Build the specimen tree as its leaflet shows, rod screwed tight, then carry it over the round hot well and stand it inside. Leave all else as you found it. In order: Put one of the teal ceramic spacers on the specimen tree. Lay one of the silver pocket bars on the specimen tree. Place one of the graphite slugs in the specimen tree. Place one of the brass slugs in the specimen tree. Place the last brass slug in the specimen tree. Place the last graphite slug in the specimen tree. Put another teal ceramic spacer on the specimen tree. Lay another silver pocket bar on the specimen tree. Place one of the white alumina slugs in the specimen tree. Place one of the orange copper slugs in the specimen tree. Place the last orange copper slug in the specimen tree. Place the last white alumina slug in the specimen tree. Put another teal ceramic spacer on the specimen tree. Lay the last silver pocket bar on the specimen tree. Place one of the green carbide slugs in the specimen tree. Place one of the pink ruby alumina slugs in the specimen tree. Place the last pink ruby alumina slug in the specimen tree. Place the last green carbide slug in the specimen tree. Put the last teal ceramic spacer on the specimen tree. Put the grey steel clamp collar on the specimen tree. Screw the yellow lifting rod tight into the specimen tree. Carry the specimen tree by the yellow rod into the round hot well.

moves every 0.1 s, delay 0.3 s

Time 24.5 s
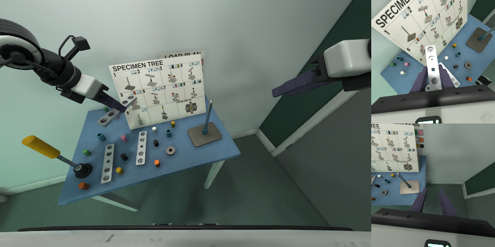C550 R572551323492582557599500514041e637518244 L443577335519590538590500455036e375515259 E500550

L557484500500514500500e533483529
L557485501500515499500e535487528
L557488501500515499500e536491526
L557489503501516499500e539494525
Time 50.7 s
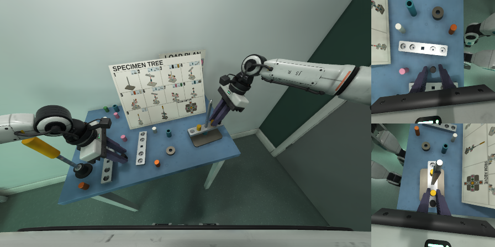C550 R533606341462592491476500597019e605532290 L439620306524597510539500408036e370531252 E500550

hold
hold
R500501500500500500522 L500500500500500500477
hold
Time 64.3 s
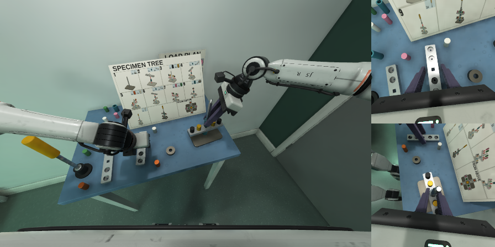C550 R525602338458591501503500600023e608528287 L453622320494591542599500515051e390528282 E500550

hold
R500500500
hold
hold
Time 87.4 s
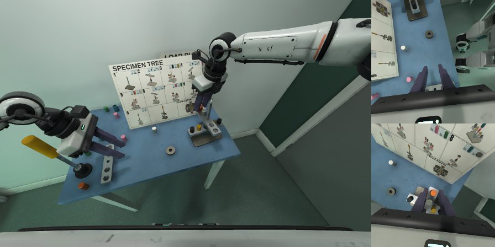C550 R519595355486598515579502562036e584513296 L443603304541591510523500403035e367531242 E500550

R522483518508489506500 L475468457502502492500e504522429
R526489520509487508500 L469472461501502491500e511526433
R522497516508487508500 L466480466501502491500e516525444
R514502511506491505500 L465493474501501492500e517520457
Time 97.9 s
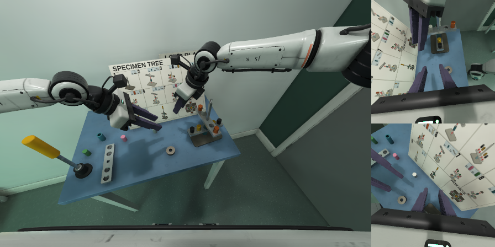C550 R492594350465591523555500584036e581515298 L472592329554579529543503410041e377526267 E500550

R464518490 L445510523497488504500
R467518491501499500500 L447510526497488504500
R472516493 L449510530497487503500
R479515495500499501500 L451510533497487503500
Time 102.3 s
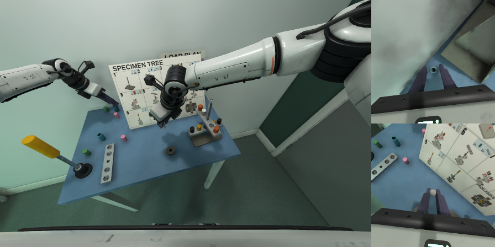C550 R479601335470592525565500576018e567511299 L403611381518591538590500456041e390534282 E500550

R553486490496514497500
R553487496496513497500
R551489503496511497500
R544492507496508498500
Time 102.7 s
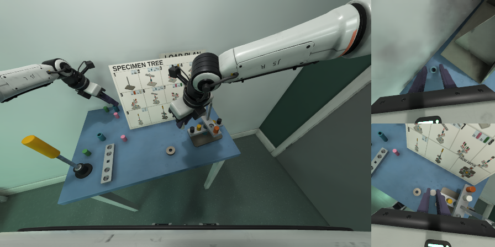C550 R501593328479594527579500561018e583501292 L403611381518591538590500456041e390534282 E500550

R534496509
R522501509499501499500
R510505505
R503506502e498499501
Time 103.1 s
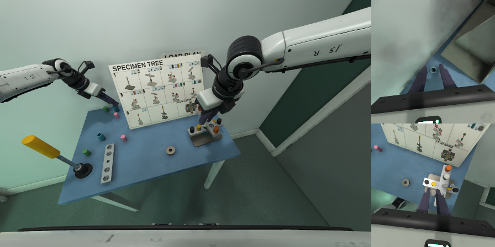C550 R523588328486596524588501547018e598499285 L403611381518591538590500456041e390534282 E500550

hold
R500501501
hold
R500500500
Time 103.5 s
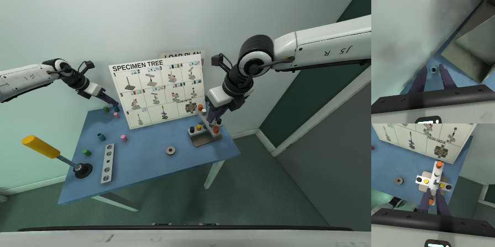C550 R529589331487596524589500546018e602500283 L403611381518591538590500456041e390534282 E500550

hold
hold
R500504500 L501510500
R500508499 L501519499
R500508500 L500519500
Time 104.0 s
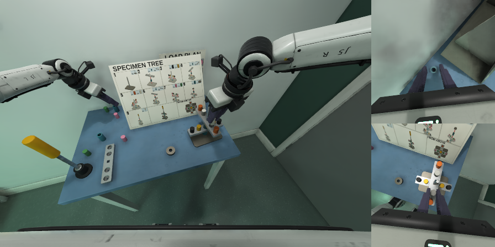C550 R529589331487596524589500546018e602500284 L403611381518591538590500456041e390534282 E500550

R500504500 L500514500
R499502501 L500508500
R499502502501500500500 L500504500
R500502501504500501500
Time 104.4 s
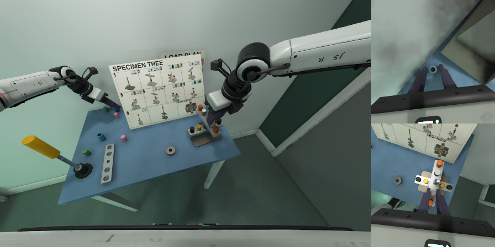C550 R529592331487596524589500546018e601501284 L403618381518591538590500456041e391537283 E500550

R501503499508500503500
R501504499511500505500
R501505498512500506500e519510491
R501503498508500505500e517514494
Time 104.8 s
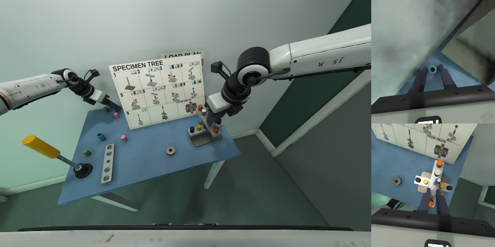C550 R529593331486595528589499546018e602501284 L404620381518591538590500456041e392538283 E500550

R500502498503500503500
R500501499501500501500
hold
hold
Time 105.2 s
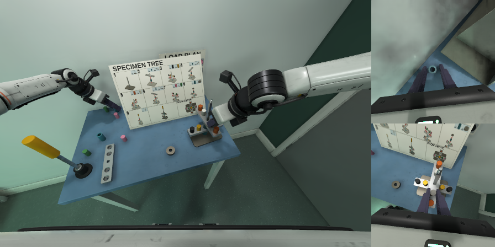C550 R529595330479589541589500546018e609505281 L403619381518591538590500456041e391538283 E500550

hold
R500501500500500500537 L500500500500499500474
hold
hold
hold
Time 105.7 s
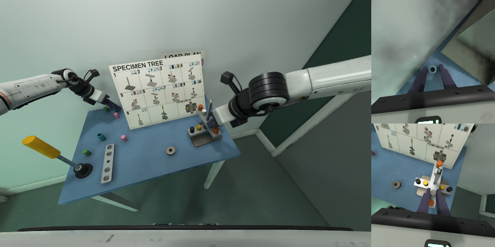C550 R529595330478588542589500546018e610506280 L403620381518591538590500456041e392538283 E500550

hold
hold
R500495500 L500495500
R500487500 L500486499
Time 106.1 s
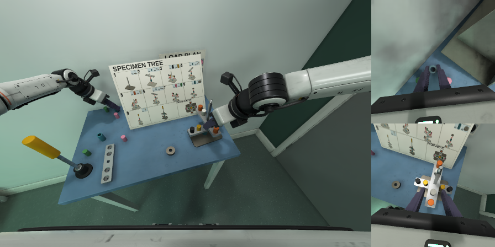C550 R529595330478588542589500546055e610506280 L403620381518591538590500457024e391538283 E500550

R504482499499500499500 L502475493500499500500
R511482497497500498500 L505466482500497500500
R525486496494501497500 L510459473499494500500e477470474
R540491494490501495500 L517457466499493499500e478470471
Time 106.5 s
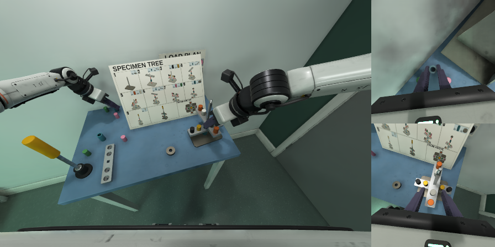C550 R529592330478588542589500546055e610505279 L403617381518591539590500457023e391537282 E500550

R551500493487501493500 L524459463499492499500
R555509494487500493500 L530463463499492500500
R555518495488500494500 L536467465499492500500
R554525495489501495500e517523489 L541471467499492499500
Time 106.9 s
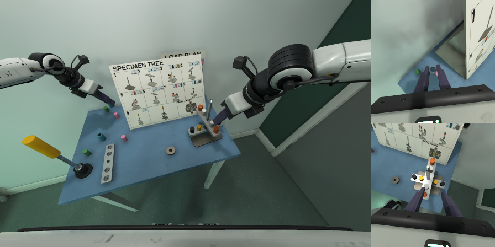C550 R540586328483593534589499545055e616503273 L408600370515590540594501465023e381525271 E500550

R549528496490501495500e513523493 L546474470499493499500
R541528497493501495500e510519494 L550478474499493500500
R528523498496501497500e506516497 L553481478499494500500
R515516499498500498500e504513499 L555483481499495500500
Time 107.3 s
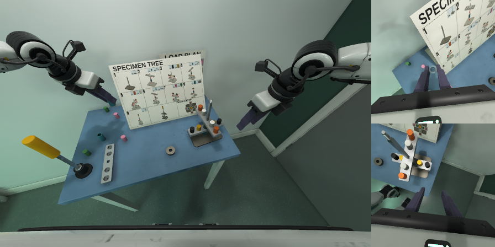C550 R564593326491598516589501545055e625510266 L423584355510590542597500477023e377517263 E500550

R505510499e501507501 L557485483499496500500
R502505500e500500500 L558487486
Re499499501 L559488490500499499500
R500500500 L559489492
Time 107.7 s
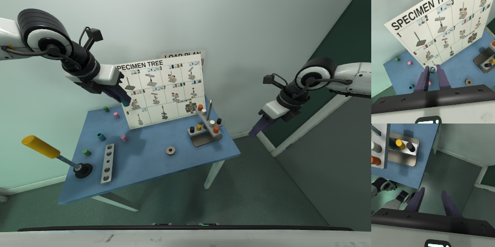C550 R577603325496600508589500545055e628518264 L446575344505590542599500486023e384509269 E500550

L559489494e547483523
L559490496e551484520
L560489498
L560488499
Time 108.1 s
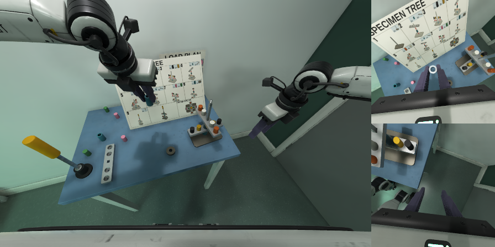C550 R578604325496600508589500545055e628518264 L473570339504590542599500489023e401500281 E500550

L559488501
L558488502
L552490502
L542493503
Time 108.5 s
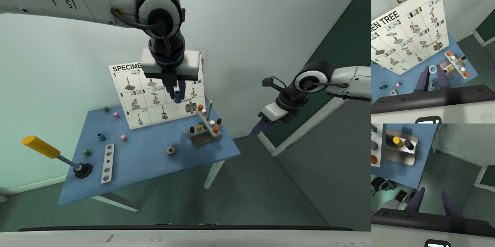C550 R578604325496600508589500545055e628518264 L499565338504591542599500489023e425494289 E500550

L529497502
L514502501
L505504501
L501503501500500500500
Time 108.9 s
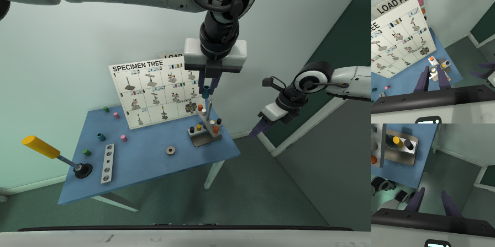C550 R578604325496600508589500545055e628518264 L522561339504591542599500489023e447494292 E500550

hold
hold
L500505501
L500509501
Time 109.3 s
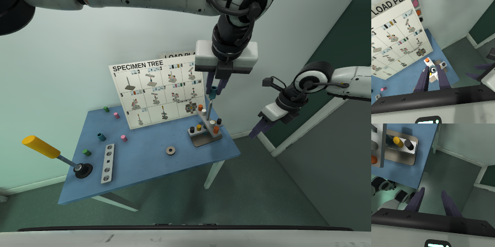C550 R578604325496600508589500545055e628518264 L526562339505591542599500489023e451495292 E500550

L500512500
L500513500
L500513500
L500513500
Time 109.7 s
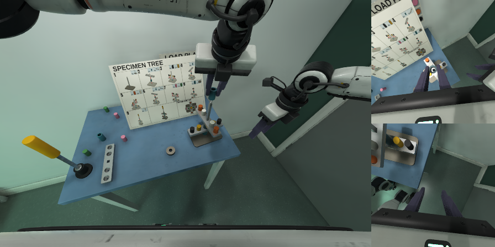C550 R578604325496600508589500545055e628518264 L526564339505591542599500489023e451496292 E500550

L500515500e502502501
L500518500
L500523500
L500527500
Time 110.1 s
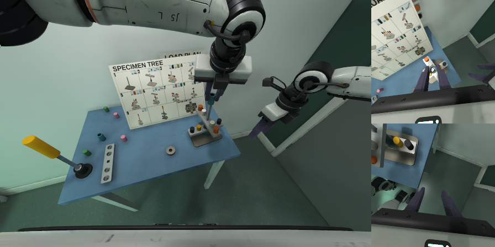C550 R578604325496600508589500545055e628518264 L526570339505591542599500489023e451498294 E500550

L500528500
L500527500
L500524500
L500519500
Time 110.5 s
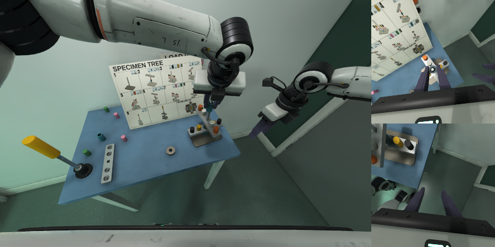C550 R578604325496600508589500545055e628518264 L526580339505591542599500489023e452501295 E500550

L500513500
L500507500
L500503500
hold
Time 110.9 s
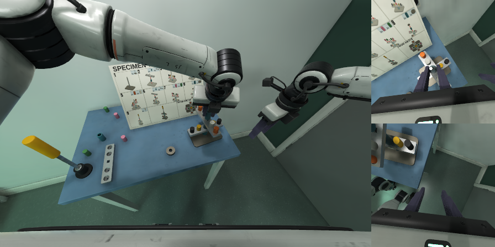C550 R578604325496600508589500545055e628518264 L526591339505591542599500489023e453506297 E500550

hold
L500501500500500500528
hold
hold
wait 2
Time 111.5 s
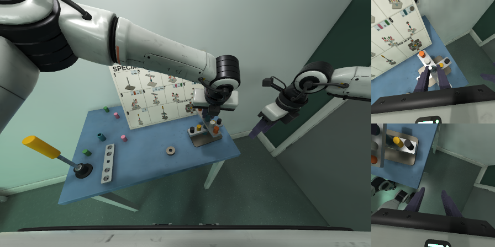C550 R578604325496600508589500545055e628518264 L526592339505590542599500489023e453507297 E500550

hold
L500495500
L500487500
L498483496498500501500
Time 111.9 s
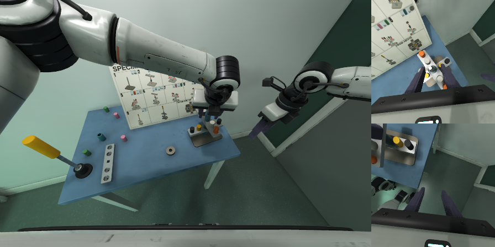C550 R578604325496600508589500545055e628518264 L526593339505590542599500489051e453507297 E500550

L495484488494500501500
L486490478489500501500
L474496466485500502500
L463503461483499502500
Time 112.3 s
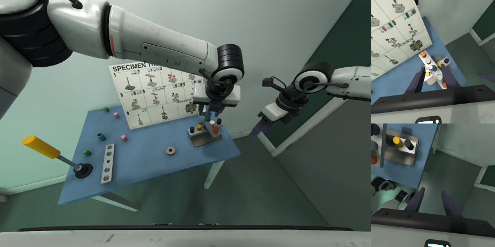C550 R578604325496600508589500545055e628518264 L526587338504592540599500489051e453505296 E500550

L455509463484497502500
L450513468487496501500
L447516472492495501500e453502493
L446518476496494501500e453501489
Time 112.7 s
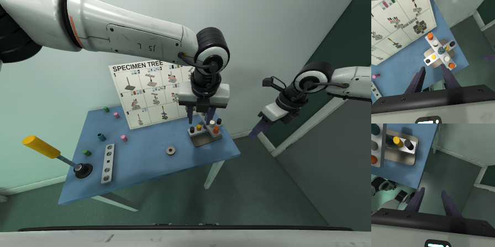C550 R578604325496600508589500545055e628518264 L513586323502598519599500490051e442504297 E500550

L445519480498494501500e452504486
L444519483499494500500e451507482
L443519486499494500500e452508478
L443519488499493501500
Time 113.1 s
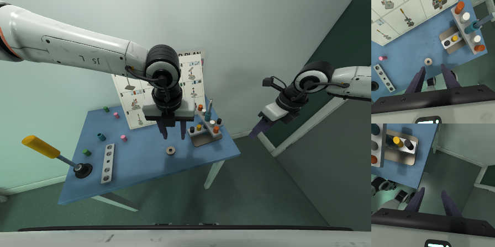C550 R578604325496600508589500545055e628518264 L489593312500600510600500498051e421505294 E500550

L442518490499493501500
L442518491500494501500
L442517492500494501500
L443516494500492501500
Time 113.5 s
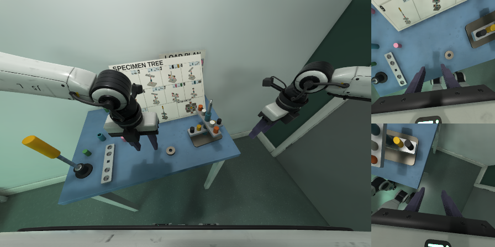C550 R578604325496600508589500545055e628518264 L464602306500600509600499508051e398509284 E500550

L443516496500491501500e465526453
L449516497499492501500e473527458
L459516498499493501500e482522467
L473515499500495501500
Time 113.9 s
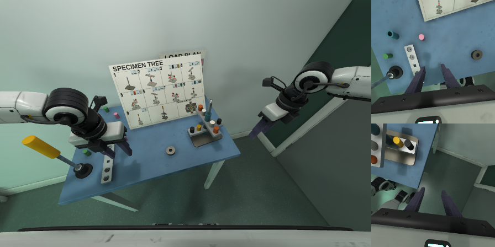C550 R578604325496600508589500545055e628518264 L438609303499600509598499519051e378518265 E500550

L487513499
L496509500
L499504501
L500502500
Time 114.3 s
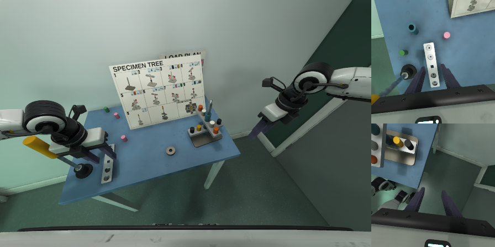C550 R578605325496600508589500545055e628518264 L423617302498600508596500528051e369528250 E500550

hold
L500500500
hold
hold
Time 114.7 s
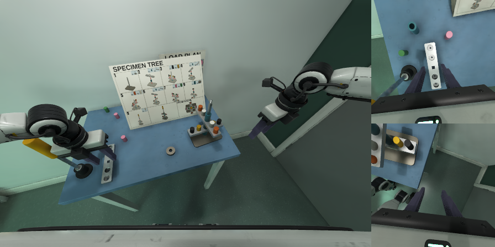C550 R578605325496600508589500545055e628518264 L422619302498600508596500528051e369529250 E500550

L500506500500499500500
L501512500
L501512500
L500509499
L500505500
L500502500
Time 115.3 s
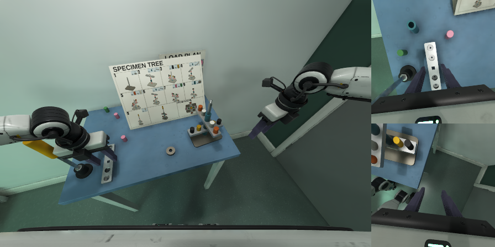C550 R578605325496600508589500545055e628518264 L422621302497600508596500528051e369529251 E500550

L500501500
hold
hold
L500500500500500500473
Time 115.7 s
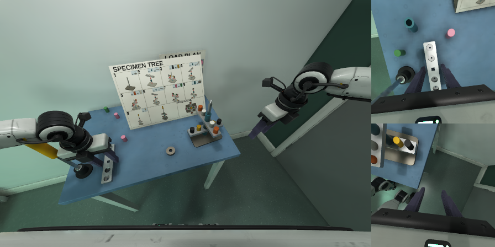C550 R578605325496600508589500545055e628518264 L422624302497600508596500528051e370530252 E500550

hold
hold
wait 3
L500498500
L500491500
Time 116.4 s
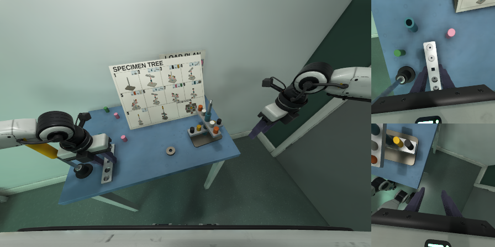C550 R578605325496600508589500545055e628518264 L422624302497600508596500528035e370530252 E500550

L503482501
L511476504500503500500
L520473508500507500500
L531472513500511500500
L541472516500515500500
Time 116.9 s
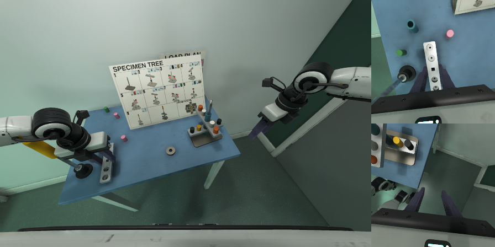C550 R578605325496600508589500545055e628518264 L423620302498600508596500528036e369529251 E500550

L544472518500518500500
L544472518500519500500e526481535
L545472517500519499500e529480532
L545471517501519499500e531481529
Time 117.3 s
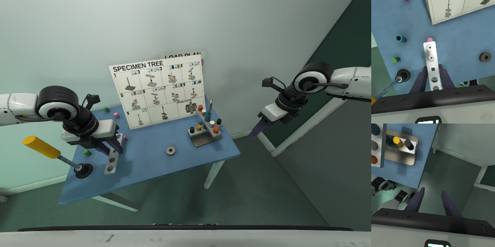C550 R578605325496600508589500545055e628518264 L436608307499600508599500512036e375524262 E500550

L544470517501518500500
L543470516500517500500
L544470516500517499500
L544469516500517499500
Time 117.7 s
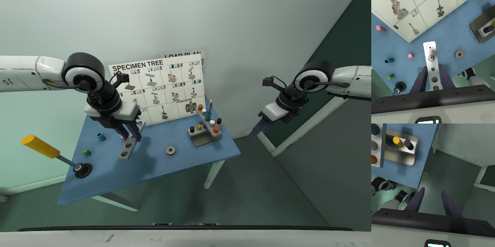C550 R578604325496600508589499545055e628518264 L456594315501600508598500482036e388515277 E500550

L544469516501517500500
L544471516501517500500
L545472515501518499500
L545474515500519499500
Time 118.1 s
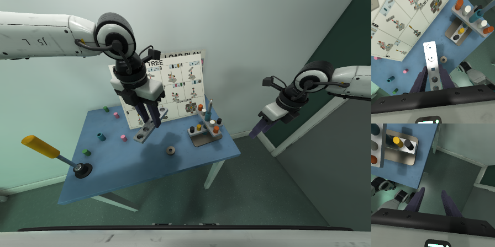C550 R578604325496600508589499545055e628518264 L476581322503600507590500457036e404509288 E500550

L546476515500520500500e546492509
L547480515501521500500
L547485515501521499500
L546491515501521499500
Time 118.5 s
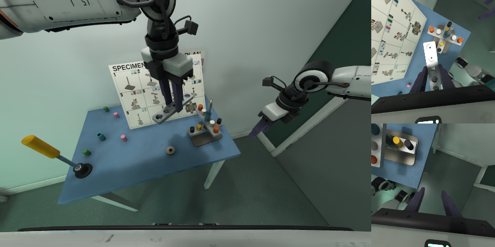C550 R578604325496600508589499545055e628518264 L496568329505600506575500433036e423505294 E500550

L540499514501518499500
L533505510501514500500
L520508507502508500500
L507509504
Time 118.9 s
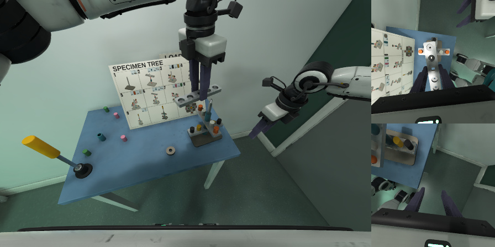C550 R578604325496600508589499545055e628518264 L517562335507600503549499413036e447505297 E500550

L501506502501500499500
L500503501
hold
hold
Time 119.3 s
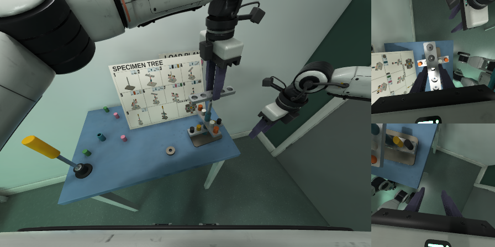C550 R578604325496600508589500545055e628518264 L526565338507600504536501407036e458508296 E500550

hold
L499503500
L499508499499500500500
L499511499
L500512500
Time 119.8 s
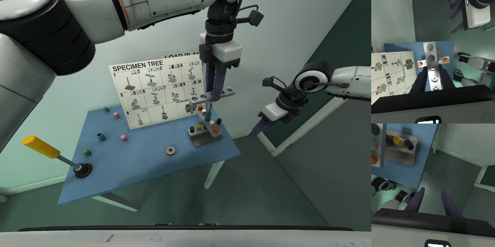C550 R578604325496600508589500545055e628518264 L527566338508600504536501407036e458508297 E500550

L500512500
L500513500
L500516500
L500520500
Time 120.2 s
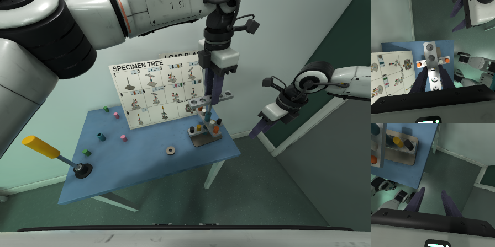C550 R578604325496600508589500545055e628518264 L526570338508600503536500407036e457511298 E500550

L500523500
L500524500
L500518500
L500510500
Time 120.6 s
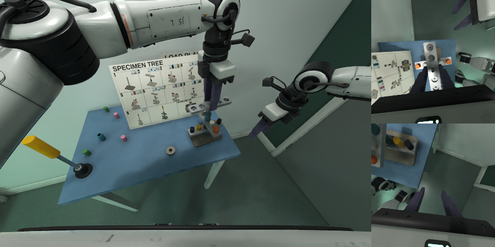C550 R578604325496600508589500545055e628518264 L526578338508600503536500407036e456514299 E500550

L499505500
hold
L500500500
hold
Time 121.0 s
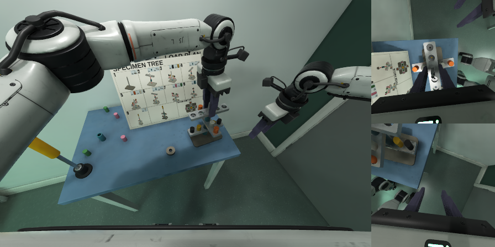C550 R578604325496600508589500545055e628518264 L526586338508600503536500407036e455518300 E500550

hold
L500500500500500500510
hold
hold
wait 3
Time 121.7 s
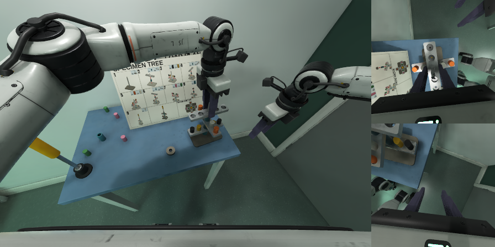C550 R578604325496600508589500545055e628518264 L526587338508600503536500407039e455519300 E500550

L500496500
L500488500
L497485499
L489486499
L476489499500501500500
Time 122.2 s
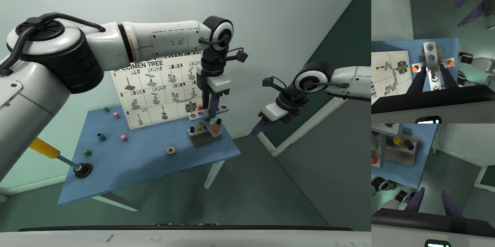C550 R578604325496600508589500545055e628518264 L526586338508600503536500407046e455518300 E500550

L460493498500502500500
L449497498500503500500
L444501498500503500500
L443504497499503500500e446499491
